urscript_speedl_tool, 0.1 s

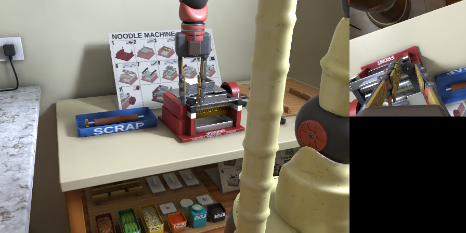R 49 299 875, 0 100 -1, -100 0 -8, 33. Camera 432, 0 38 92, 100 0 0

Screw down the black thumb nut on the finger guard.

speedl(in_tool([0.000, -0.003, -0.002, 0.00, 0.00, -0.21]), a=5)
rq_move(213)
